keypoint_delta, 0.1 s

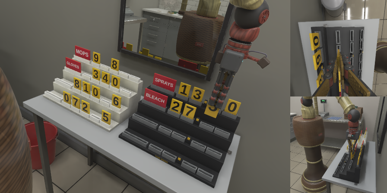R 284 304 573, -2 100 1, -51 0 -86, 5. Base. Camera 1272, 7 49 87, 99 -13 0

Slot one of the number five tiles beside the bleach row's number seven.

R502521499500500496505500504 B500500500
